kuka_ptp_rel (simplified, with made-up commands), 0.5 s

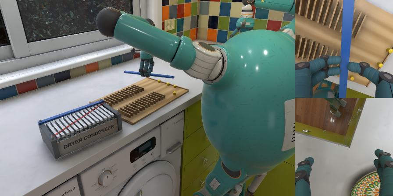R joints 72 104 -36 125 -63 99 -166, 311 -348 201, 1 1 -100, 84 54 1, 126, tips 0 -75 146, 12 74 147, -12 74 147. L joints 117 75 -99 117 -72 76 7, 404 214 115, 1 0 -100, 59 -81 0, 11, tips 0 15 128, 12 -12 130, -12 -13 130. Torso joints 476. Base. Camera -514 767 525, 77 -46 -45, -52 -85 -3

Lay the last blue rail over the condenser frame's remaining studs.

R: PTP_REL {A1 -0.21, A2 -0.23, A3 -0.21, A4 -0.05, A5 -0.21, A6 -0.06, A7 0.00}
L: PTP_REL {A1 -1.34, A2 19.38, A3 -1.54, A4 9.21, A5 -2.06, A6 2.71, A7 6.08}
L: GRIP(0.0)
SET_torso({t1 1.0})
